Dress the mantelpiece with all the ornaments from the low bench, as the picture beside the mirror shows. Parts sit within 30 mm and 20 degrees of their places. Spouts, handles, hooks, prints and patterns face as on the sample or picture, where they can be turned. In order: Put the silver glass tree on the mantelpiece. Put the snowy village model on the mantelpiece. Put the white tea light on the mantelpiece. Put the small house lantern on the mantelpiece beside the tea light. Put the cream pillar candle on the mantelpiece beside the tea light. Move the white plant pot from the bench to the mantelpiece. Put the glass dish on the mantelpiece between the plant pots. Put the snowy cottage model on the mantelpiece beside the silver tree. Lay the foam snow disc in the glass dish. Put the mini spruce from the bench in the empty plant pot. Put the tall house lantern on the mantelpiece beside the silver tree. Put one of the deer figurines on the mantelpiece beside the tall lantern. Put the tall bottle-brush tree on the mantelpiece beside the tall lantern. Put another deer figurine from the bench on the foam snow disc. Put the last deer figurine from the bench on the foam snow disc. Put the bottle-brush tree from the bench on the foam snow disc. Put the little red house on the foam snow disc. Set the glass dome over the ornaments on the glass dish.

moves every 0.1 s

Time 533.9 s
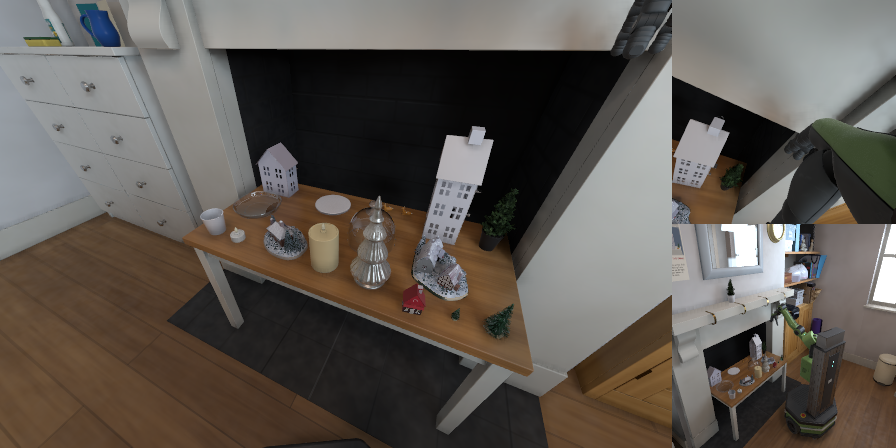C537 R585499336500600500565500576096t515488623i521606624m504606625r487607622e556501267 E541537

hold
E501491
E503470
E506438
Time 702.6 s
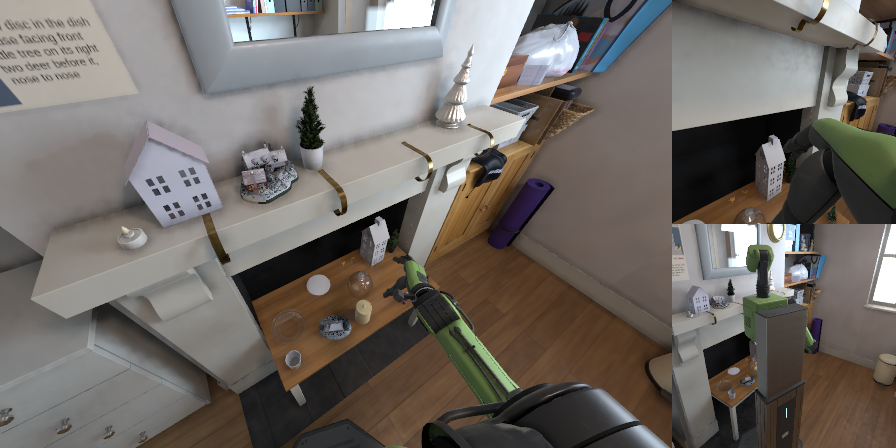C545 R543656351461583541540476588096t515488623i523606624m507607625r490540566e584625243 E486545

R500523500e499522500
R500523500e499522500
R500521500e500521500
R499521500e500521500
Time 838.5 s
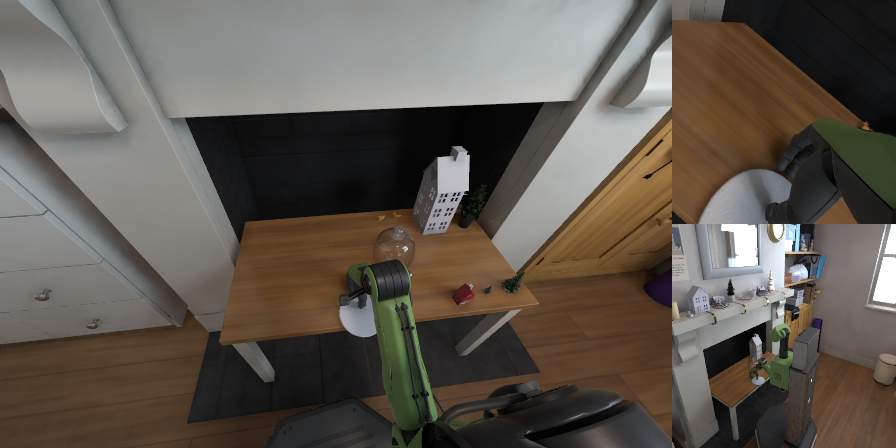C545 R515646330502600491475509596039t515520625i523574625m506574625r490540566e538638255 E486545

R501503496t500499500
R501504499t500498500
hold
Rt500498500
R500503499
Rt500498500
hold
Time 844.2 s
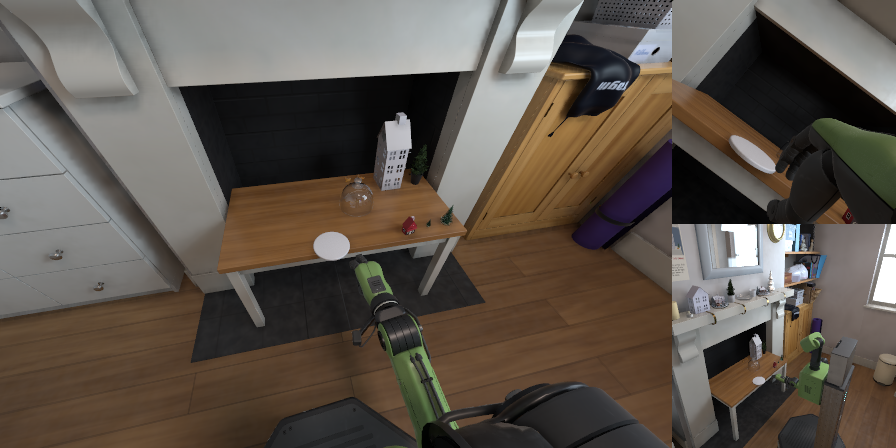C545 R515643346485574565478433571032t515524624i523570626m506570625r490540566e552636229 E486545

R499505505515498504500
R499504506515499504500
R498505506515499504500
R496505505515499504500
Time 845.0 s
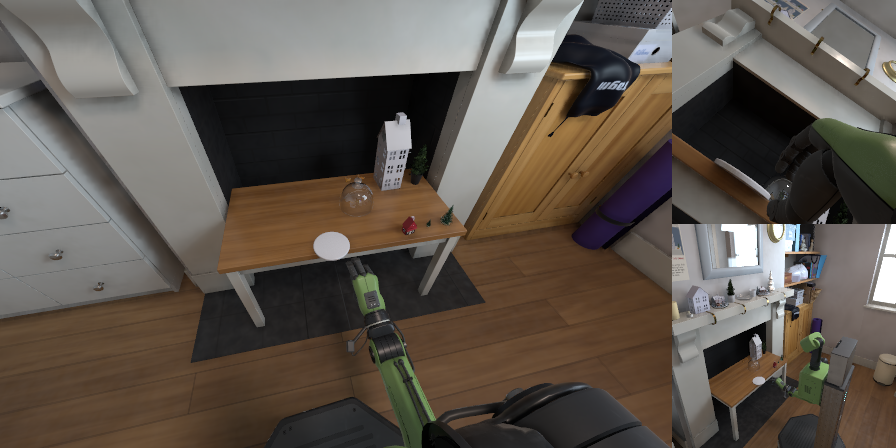C545 R511647351477536590488407534032t515524624i523570626m506570625r490540566e547637232 E486545

R488505503515503505500
R487505503514503505500
R486506503514503505500
R486505505513503504500
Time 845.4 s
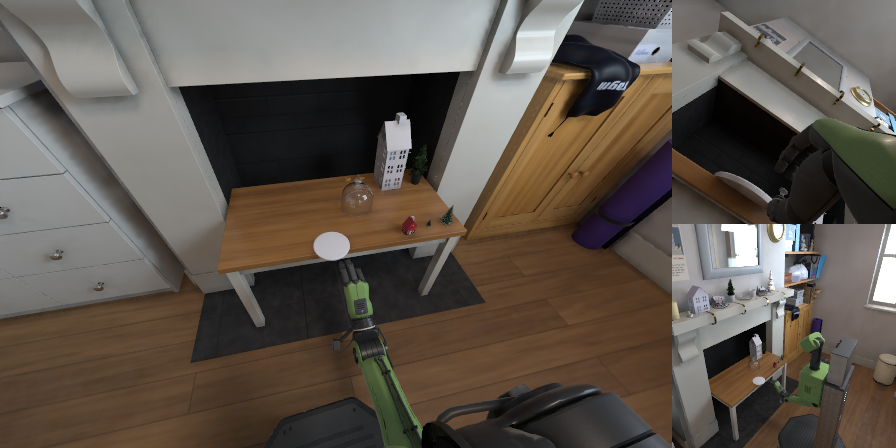C545 R506649352479513597497401513032t515524624i523570626m506570625r490540566e537638240 E486545

R487504505511502503500
R490503504508501502500
R495501502504501501500
hold
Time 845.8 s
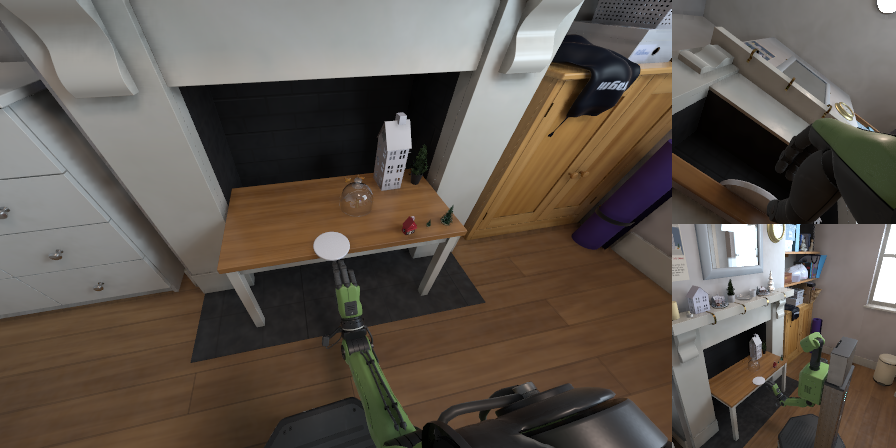C545 R501649354482500598500400500032t515524624i523570626m506570625r490540566e532638248 E486545

hold
R501501500500500500500
hold
R500500500
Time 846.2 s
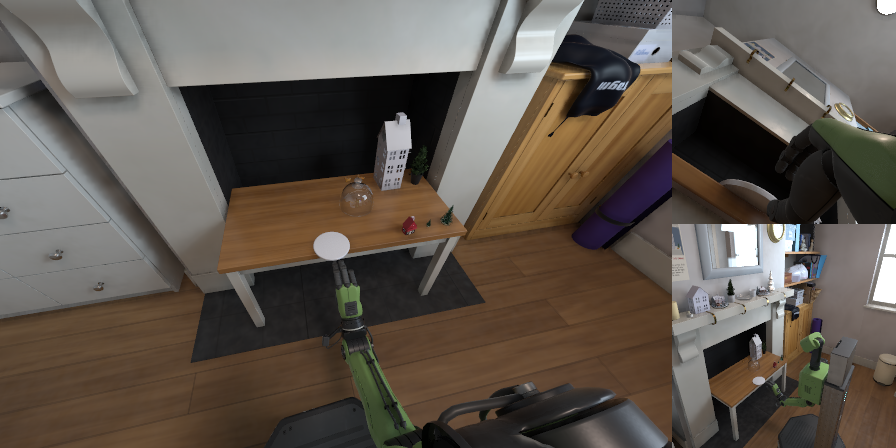C545 R502649354481500598500400500032t515524624i523570626m506570625r490540566e532638249 E486545

R500499502
R498499510500499500500
R496499518
R496499519500499500500
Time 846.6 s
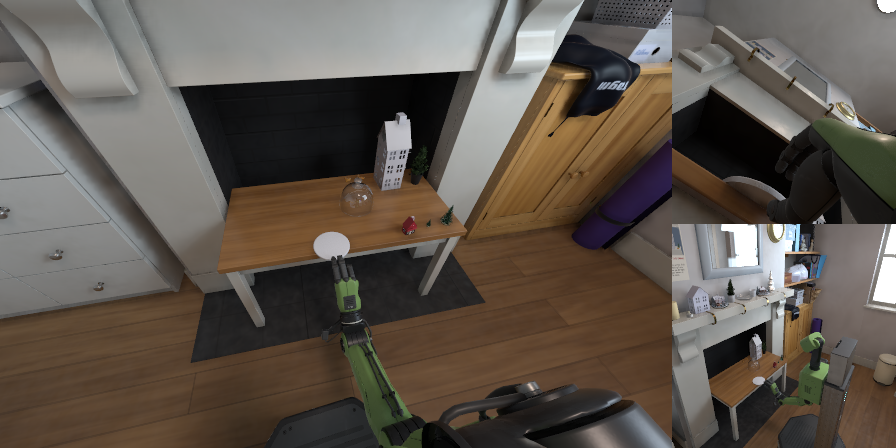C545 R500649359480500598500400500032t515524624i523570626m506570625r490540566e532638253 E486545

R497500516500499500500
R498500512500499500500
R498500509
R499500506
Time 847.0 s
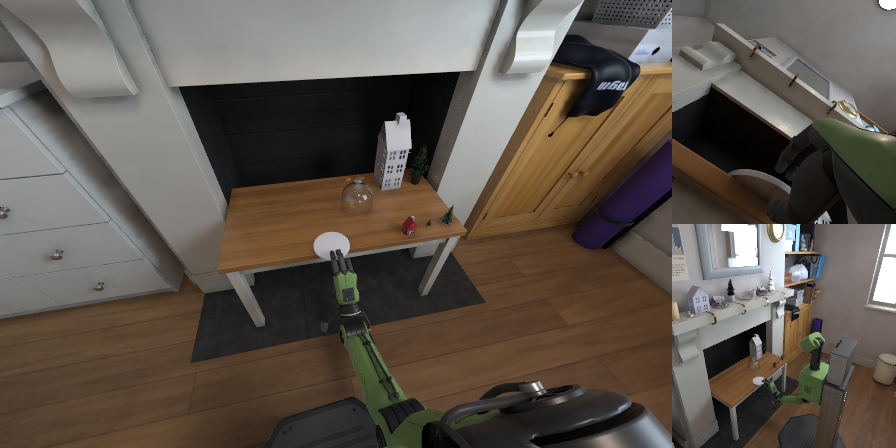C545 R499649364479500598500400500032t515524624i523570626m506570625r490540566e531637259 E486545

hold
hold
Rt500504500i500495500m500496500
Rt500505500m500495500
Ri500494500m500495500
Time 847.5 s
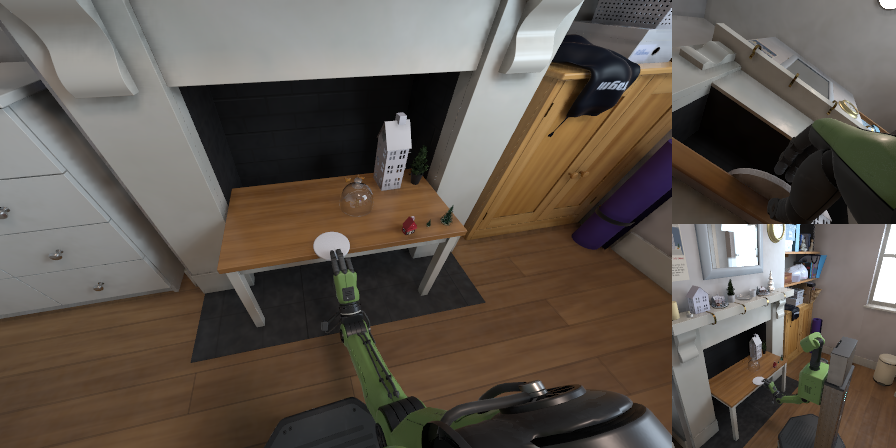C545 R499649364479500598500400500025t515527624i523567626m506567625r490540566e531637260 E486545

Rt500504500i500494500m500495500
Rt500504500i500494500m500495500
Rt500504500i500494500m500495500
Rt500504500i500494500m500495500
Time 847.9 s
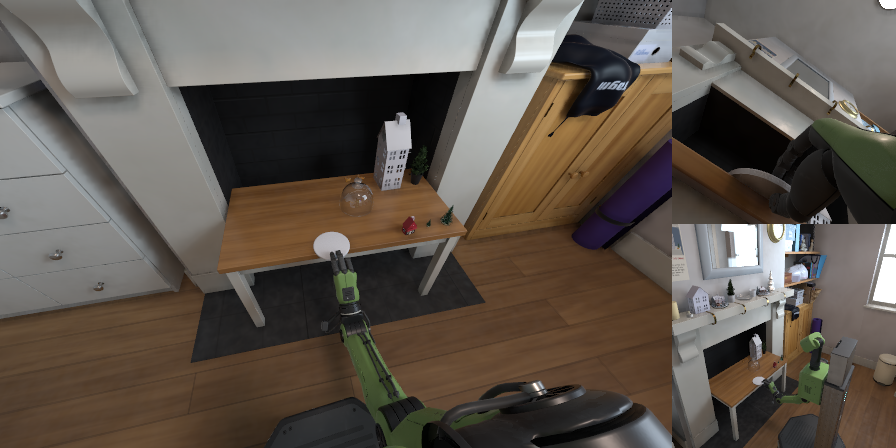C545 R499649364479500598500400500014t515531624i524560626m506561625r490540566e531637260 E486545

Rt500504500i500494500m500495500
Rt500504500i500494500m500495500
Rt500504500i500494499m500495500
Rt500499500i500499499m500495500
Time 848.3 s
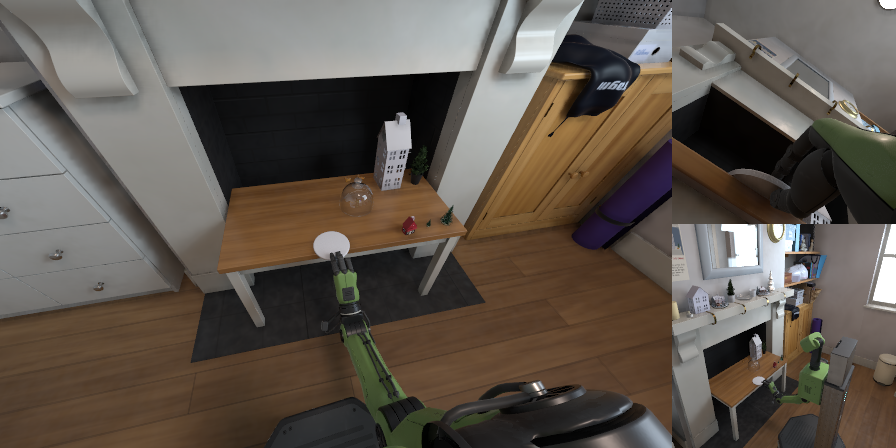C545 R499649364479500598500400500006t515534625i524554626m506555626r490540566e531637260 E486545

Rt500504499i499496499m500499499
Rt501508497i499496498m500499498r500500498
Ri499496499r500500497
Rt500508498i499495499m500498499r500500497
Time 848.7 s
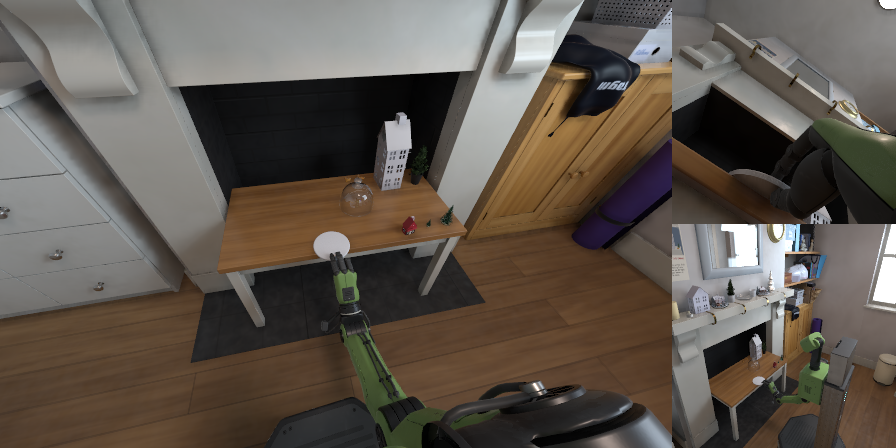C545 R499649364479500598500400500004t515535624i524554626m506554625r490540564e531637260 E486545

Rr500500497
Rt500506499i499494498r500500497
hold
hold
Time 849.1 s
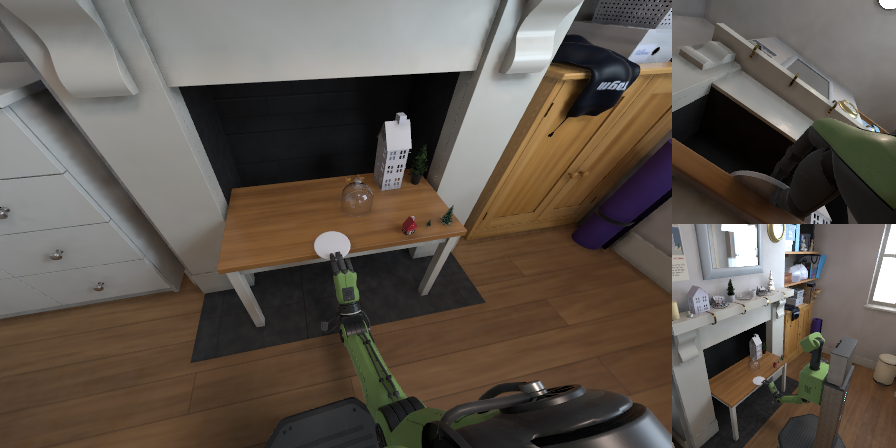C545 R499649364479500598500400500003t515535625i524553626m506554625r490540561e531637260 E486545

R500497500i499496498r500501498
R500494500
R500492499
R500489499
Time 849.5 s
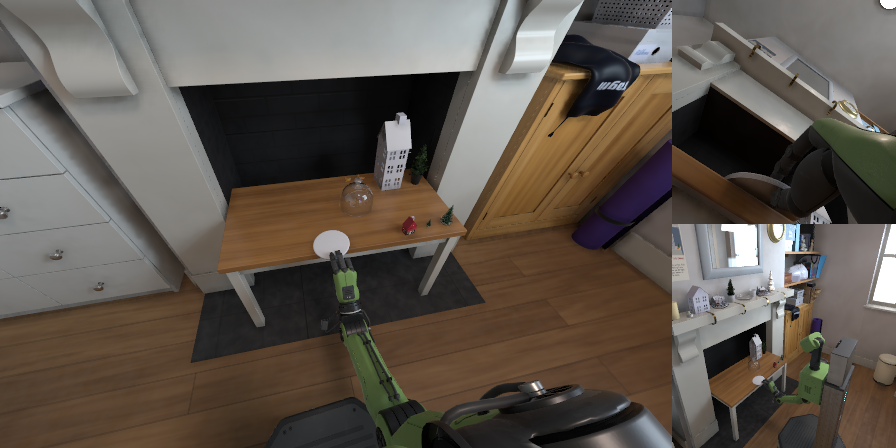C545 R499647364479500598500400500003t515535625i524552625m506555625r490541559e531637258 E486545

R499486500500501500500
R499486500
R500491500
Rt502507498
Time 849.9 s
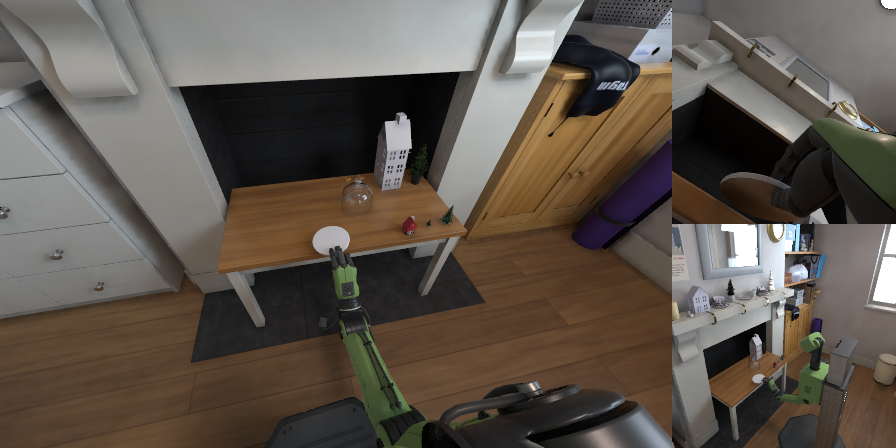C545 R499642364480500598500400500003t515535625i524552625m506555625r490541559e531637255 E486545

hold
hold
hold
R500498500
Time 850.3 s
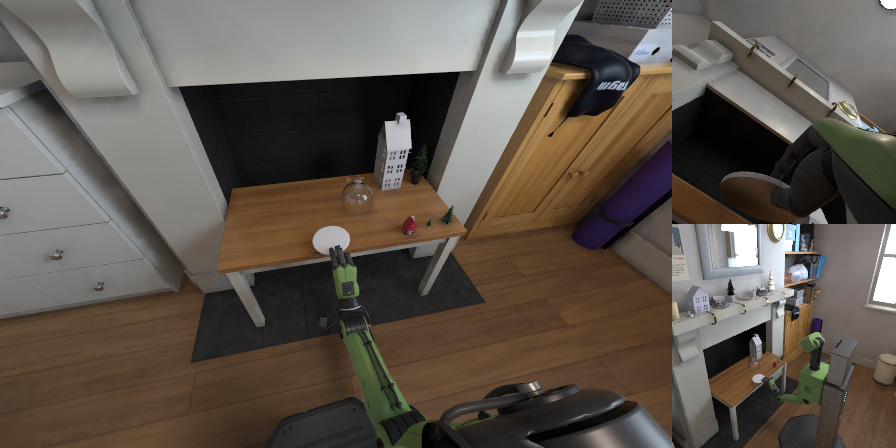C545 R499642364480500598500400500003t515535624i525553626m506555625r490541559e531637255 E486545

R500495500e500495500
R500492500e500491501
R500489500e500488501
R500486500e500485500
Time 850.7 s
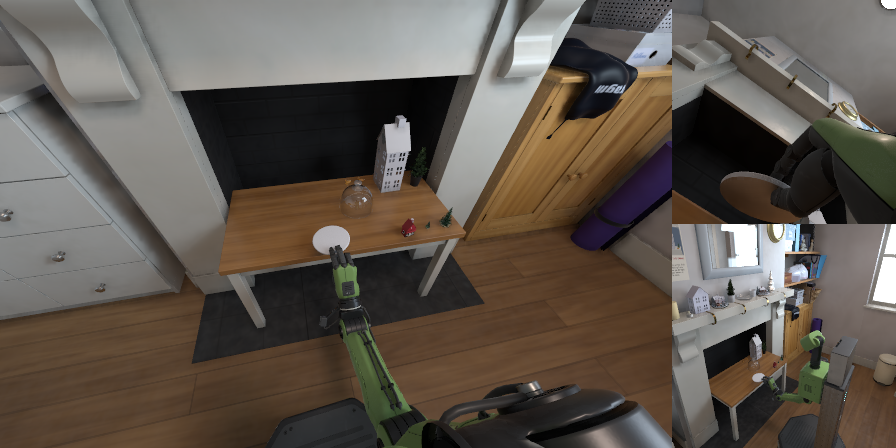C545 R499641364480500598500400500003t515535624i525553626m506555625r490541559e531637255 E486545

R500483500e500482500
R500480500e500480500
R500477500e500480499
R500475499e500480497
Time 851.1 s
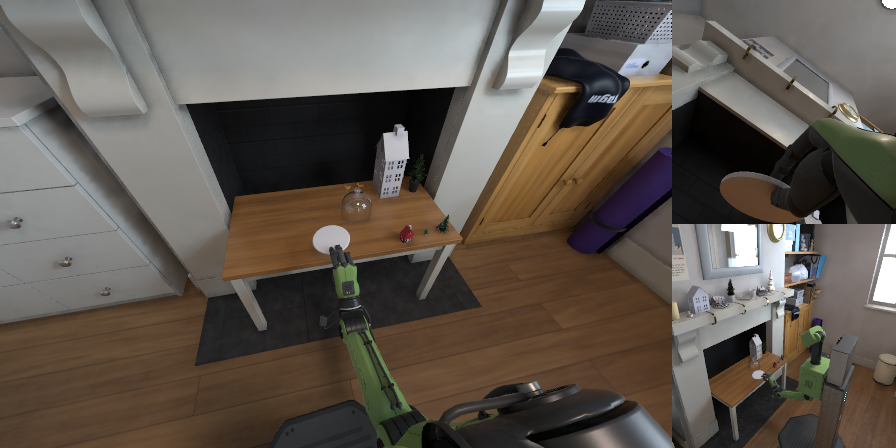C545 R499641364480500598500400500003t515535624i525553626m506555625r490541559e531637255 E486545

R499476499e499480498
R499478500e499479500
R500479500e500479500
R500479500e500479500
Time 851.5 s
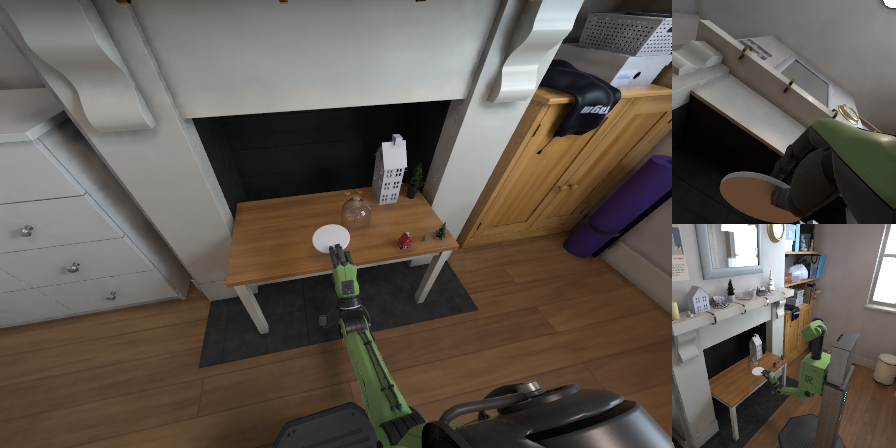C545 R499640364480500598500400500003t515535624i525553626m506555625r490541559e531637254 E486545

R500480500e500479500
R500480500e500479500
R500479500e500479500
R500478500e500479500
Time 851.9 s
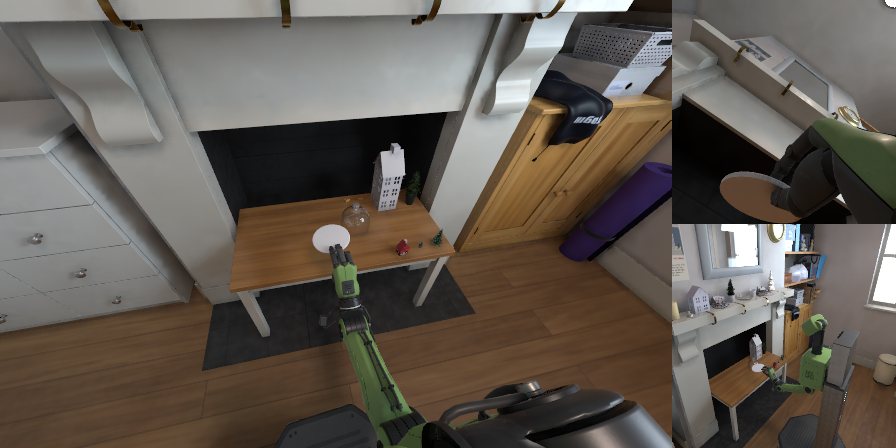C545 R499640364480500598500400500003t515535624i525553626m506555625r490541559e531637254 E486545

R500479500e500479500
R500479500e500479500
R500480500e500479500
R500480500e500479500
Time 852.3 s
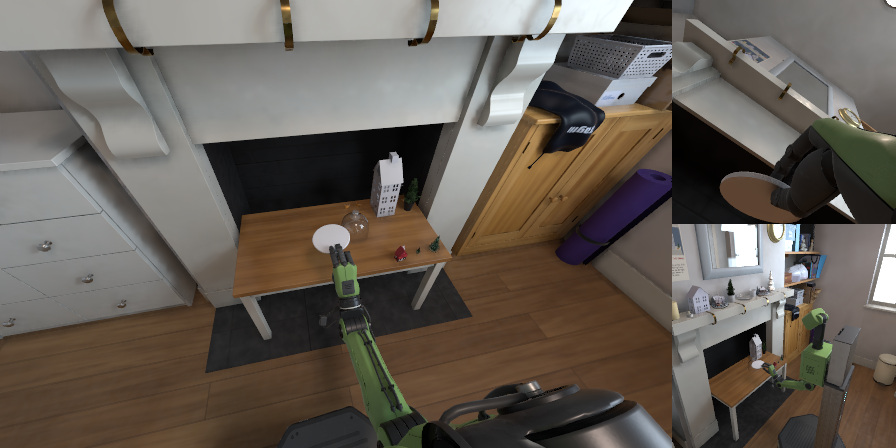C545 R499640364480500598500400500003t515535624i525553626m506555625r490541559e531637254 E486545

R500479500e500479500
R500479500e500479500
R500478500e500479499
R500479500e500479500
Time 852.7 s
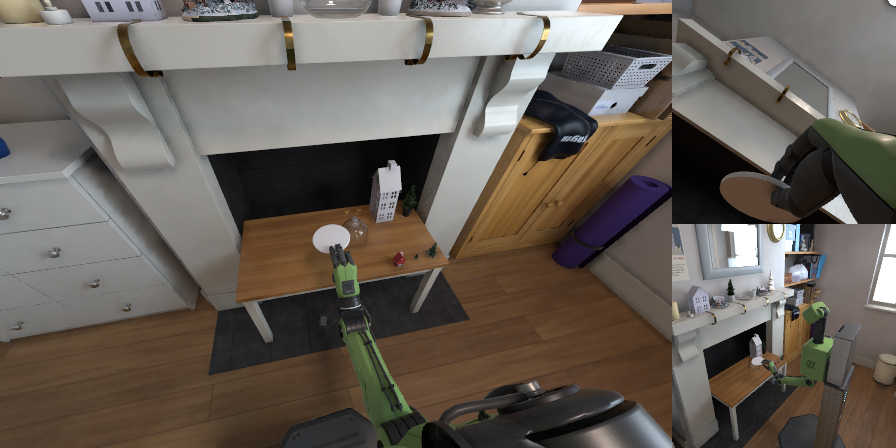C545 R499640364480500598500400500003t515535624i525553626m506555625r490541559e531637254 E486545

R499480499e500479500
R499479500e500479500
R500479500e500479500
R500479500e500479500
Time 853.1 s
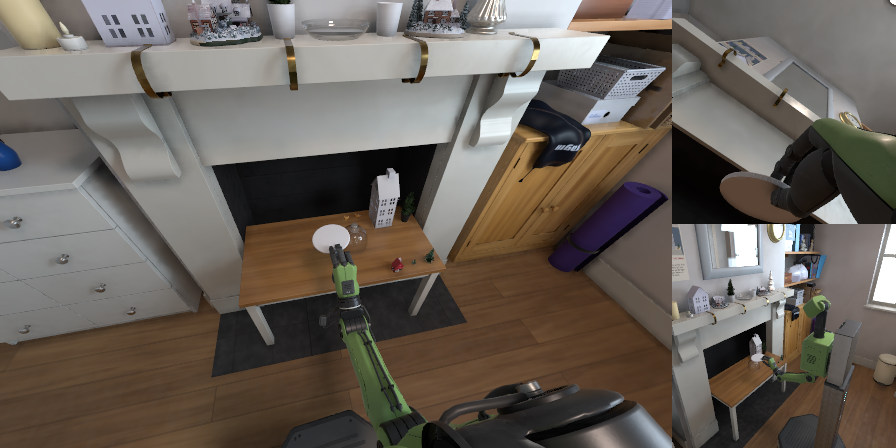C545 R499640364480500598500400500003t515535624i525553626m506555625r490541559e531637254 E486545

R500480500e500479500
R500479500e500479500
R500478500e500479500
R500478500e500479500
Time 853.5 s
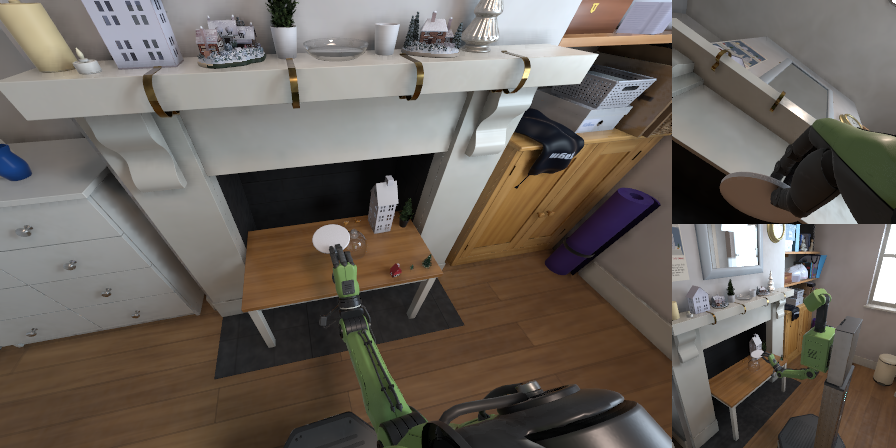C545 R499640364480500598500400500003t515535624i525553626m506555625r490541559e531637254 E486545

R500479500e500479500
R500480500e500479500
R500480500e500479500
R500479500e500479500
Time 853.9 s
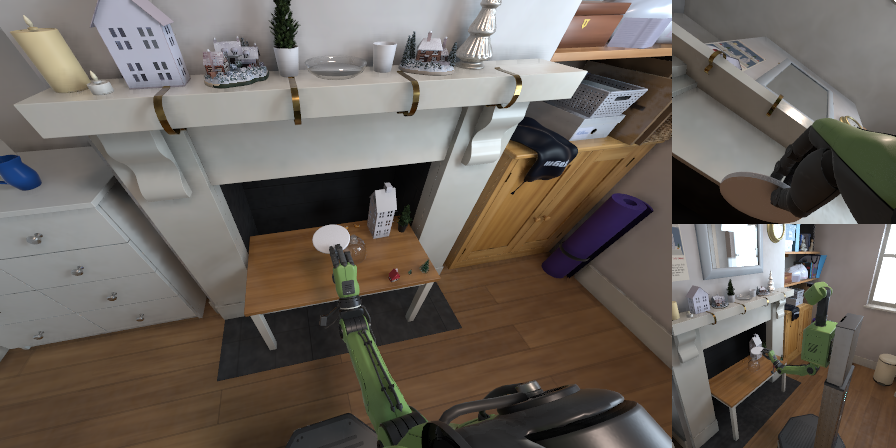C545 R499640364480500598500400500003t515535624i525553626m506555625r490541559e531637254 E486545

R500479500e500479500
R500478500e500479499
R499479500e500479500
R499480499e499479500
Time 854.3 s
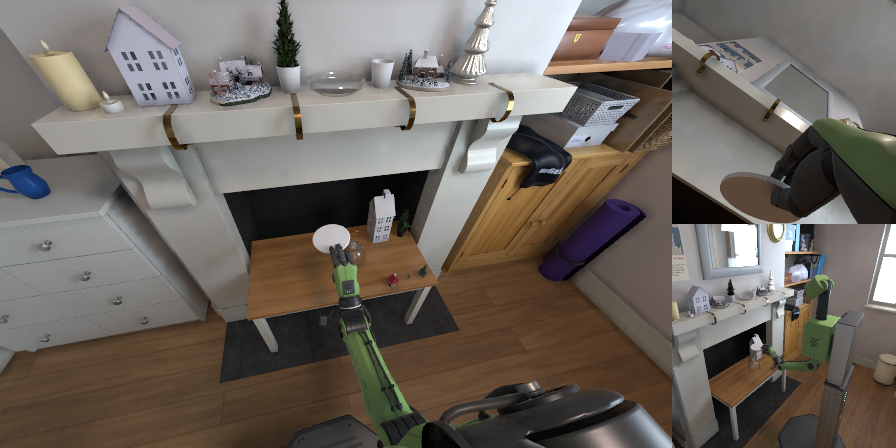C545 R499640364480500598500400500003t515535624i525553626m506555625r490541559e531637254 E486545

R500479500e500479500
R500479500e500480500
R500481500e500480501
R500485500e500479503
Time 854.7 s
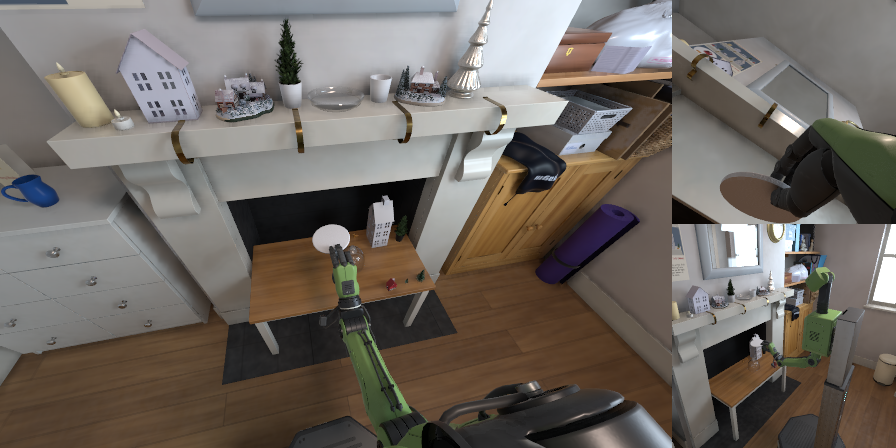C545 R499640364480500598500400500003t515535624i525553626m506555625r490541559e531637254 E486545

R500489500e500483503
R500492500e500490501
R500495500e500496500
hold
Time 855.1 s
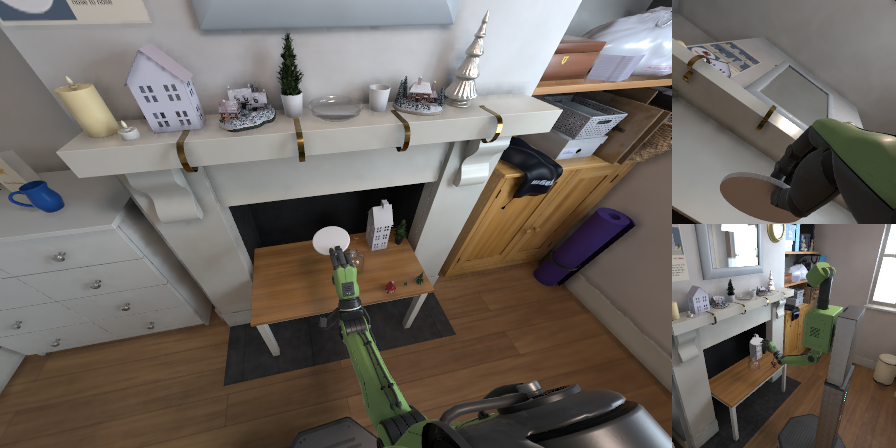C545 R499642364480500598500400500003t515535624i525553626m506555625r490541559e531637255 E486545

hold
hold
R500496500e500497500
R500489500e500489500
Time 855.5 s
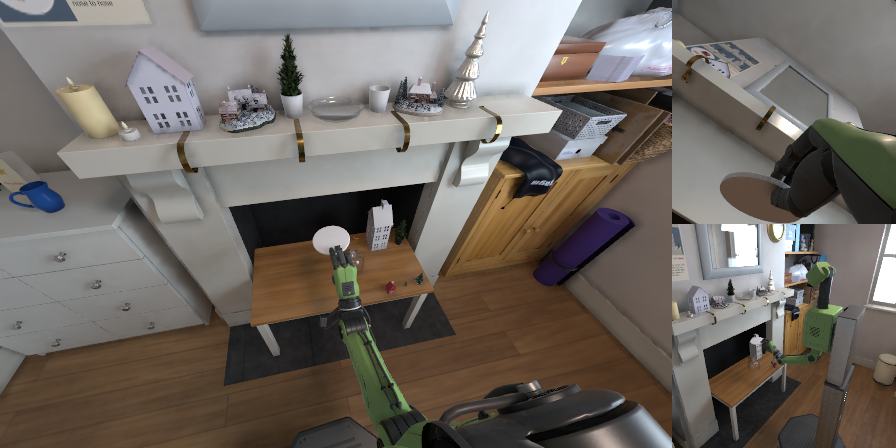C545 R499642364480500598500400500003t515535624i525553626m506555625r490541559e531638255 E486545

R500481500e500482500
R500477500e500479499
R500478500e500479500
R500484500e500481501
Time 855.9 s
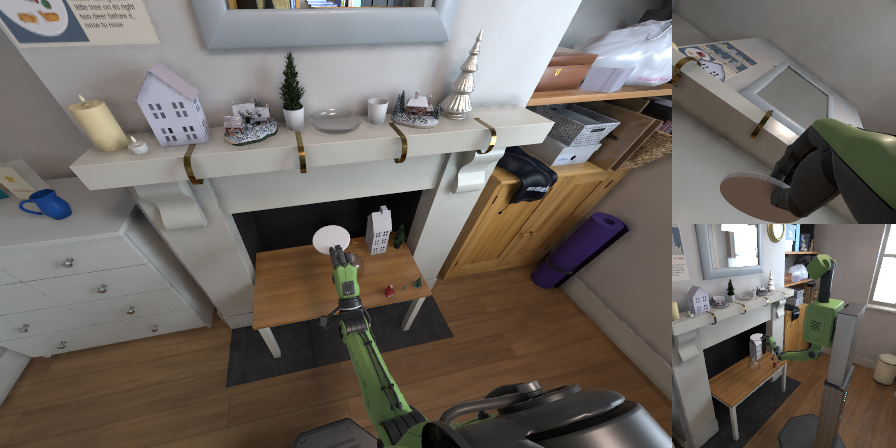C545 R499641364480500598500400500003t515535624i525553626m506555625r490541559e531638255 E486545

R500492500e500490501
hold
hold
hold
hold
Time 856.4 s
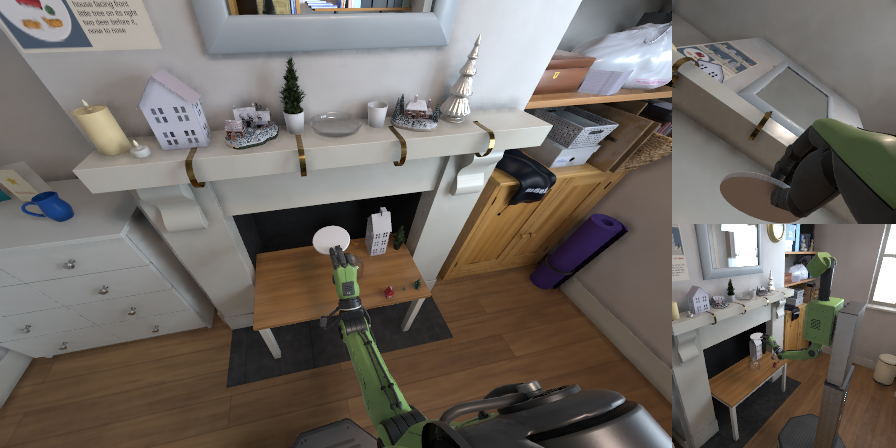C545 R499642364480500598500400500003t515535624i525553626m506555625r490541559e531637255 E486545

R502490498
R504479496
R507467493
R509458492501500500500
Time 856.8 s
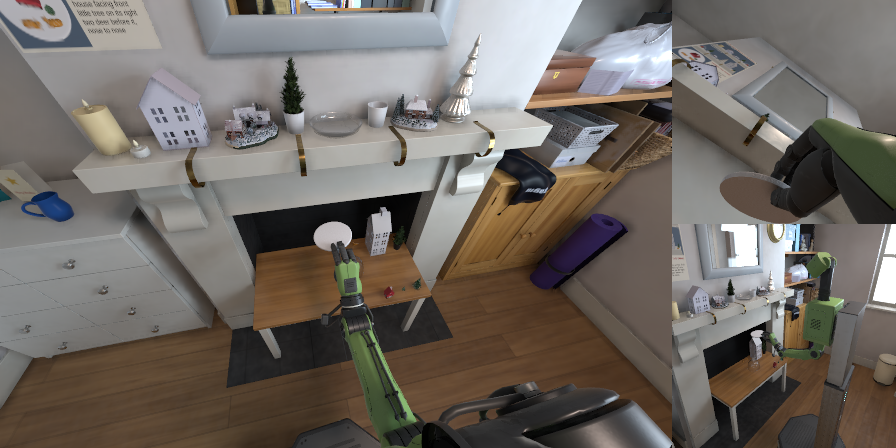C545 R501633362480500598500400500003t515535624i525553626m506555625r490541559e533638250 E486545

R510452491t503507498m500496498
R510448490
R509447490501499500500
R508447490
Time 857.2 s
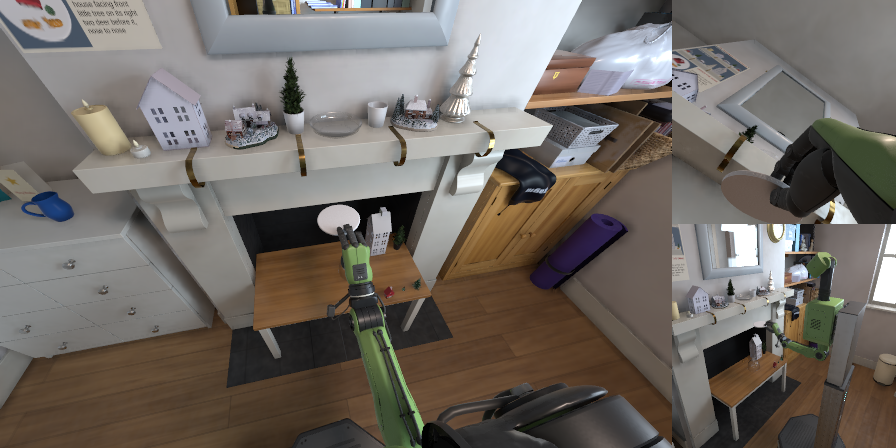C545 R505611358480500598500400500003t516535624i525553626m507554625r490541559e536638242 E486545

R508446491501499499500
R507446492502499498500
R505446494502499498500
R503446497502499498500
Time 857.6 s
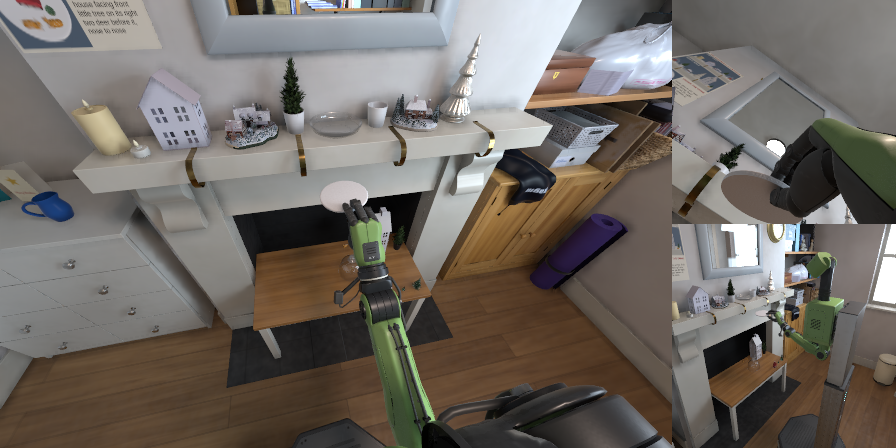C545 R508588355478499598498400498003t516535624i525553626m507554625r490541559e540638244 E486545

R501447505501499497500
R499450515501499497500
R498455527500499498500
R497462536497499498500
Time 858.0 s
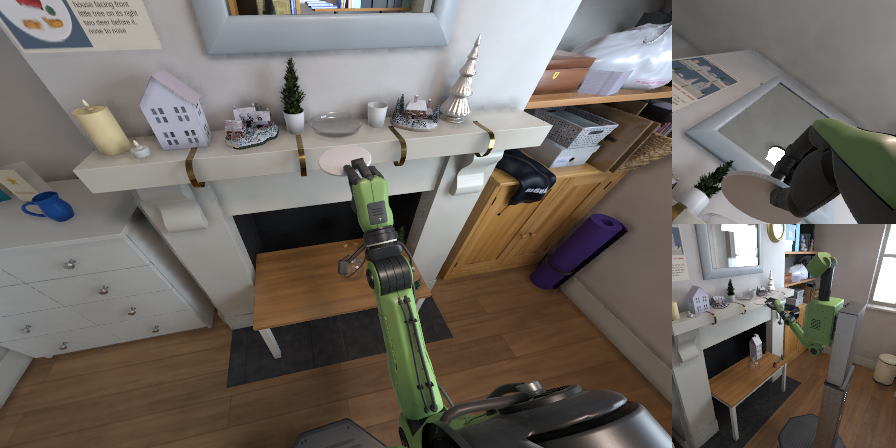C545 R508566361476499597494400497003t516535624i525553626m507554625r490541559e541637262 E486545

R496469543495500499500
R496476548494501500500
R495483551492501501500t501507498m499497499
R495489552490501501500
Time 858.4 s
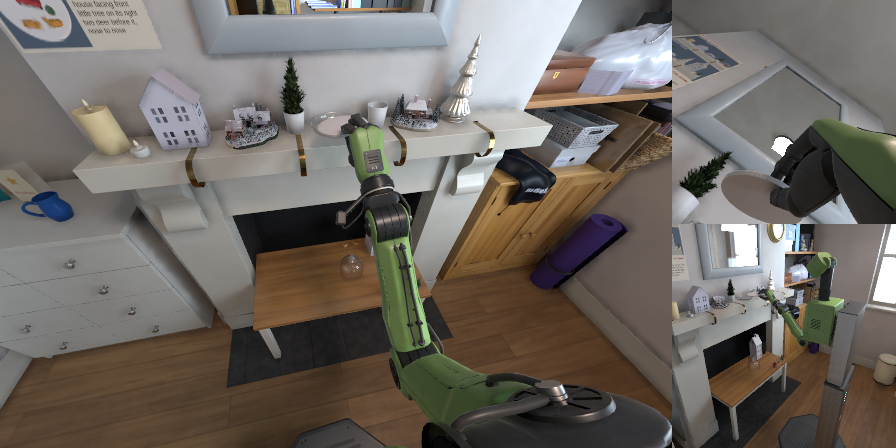C545 R507555381477508597493400507003t516535624i525553626m507554625r490541559e539628286 E486545

R495494551489501501500
R496499546490501501500
R497509532492501501500
R499517517495500500500
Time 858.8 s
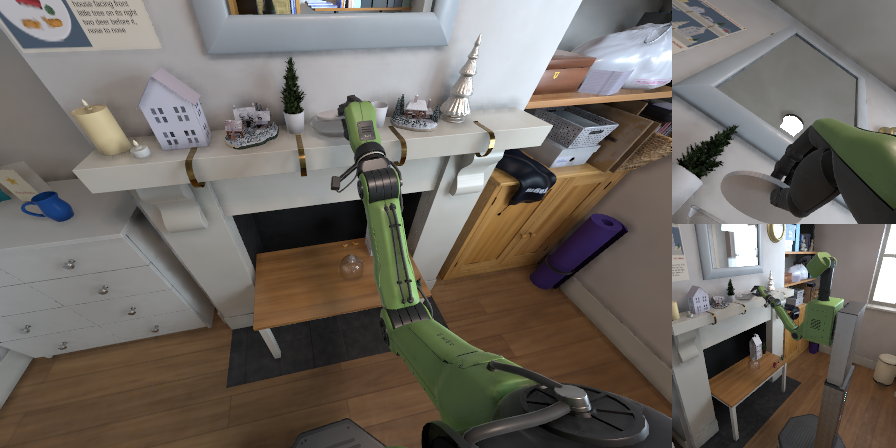C545 R505555400478522595495402521003t516535624i525553626m506554625r490541559e535619299 E486545

R500517506
R500514501
R500511500
R500508500
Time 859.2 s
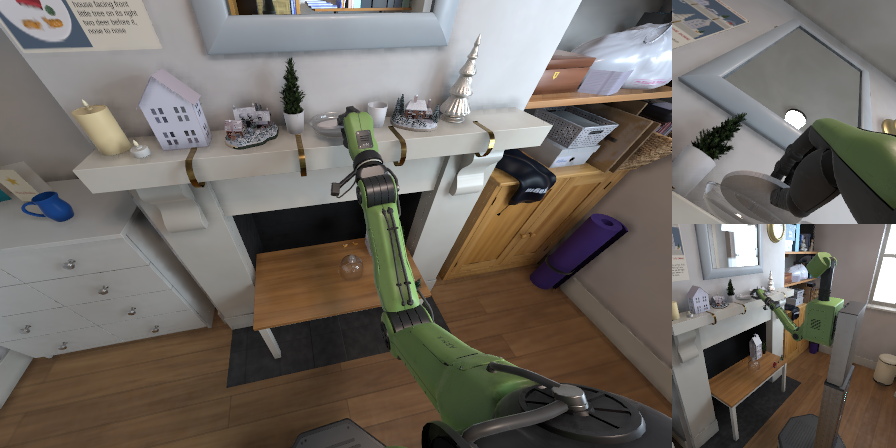C545 R505562402478523595495403523003t516535624i525553626m506554625r490541559e536620297 E486545

R500504500
hold
hold
Rt500504499i499498499m500499499
